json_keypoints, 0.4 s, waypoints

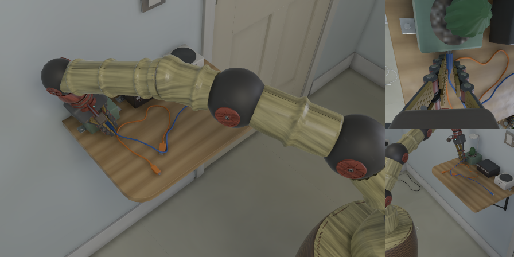R 710 386 40, 11 -34 -93, 17 -92 36, 11. Camera -46 592 932, 54 -35 -77, -52 -85 2
{"arm": {"points": [696.2, 427.1, 151.4, 707.2, 399.9, 34.0, 712.4, 371.7, 45.1]}}

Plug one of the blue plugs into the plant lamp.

{"arm": {"points": [703.5, 428.5, 151.6, 715.7, 396.3, 36.2, 719.1, 378.0, 43.4]}}
